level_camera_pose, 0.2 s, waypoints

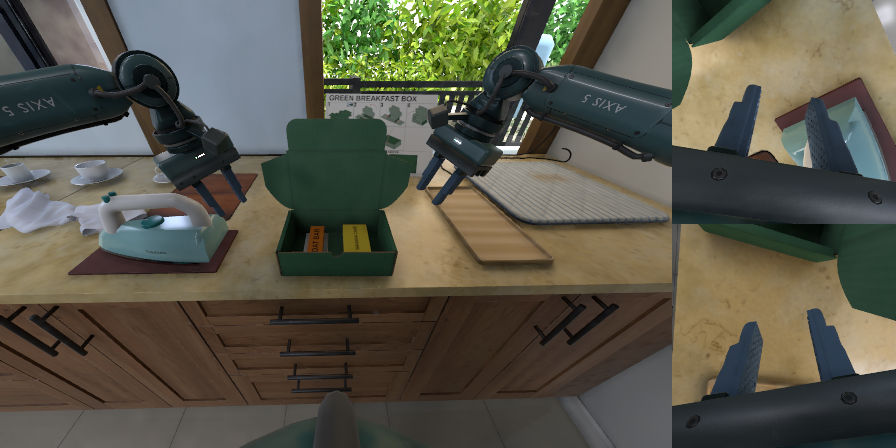R 194 215 409, -29 95 11, -43 -23 87, 38. L -207 222 377, 19 97 15, -70 24 -67, 38. Base. Head 0 36. Camera 1266, 0 59 81, 100 0 0
R548554352471595511457477587038 L448556344519597515430524433038 B500500500 E500500

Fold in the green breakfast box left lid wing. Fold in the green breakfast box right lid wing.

R549552360459591504481487597038 L451553353529595512456524414038
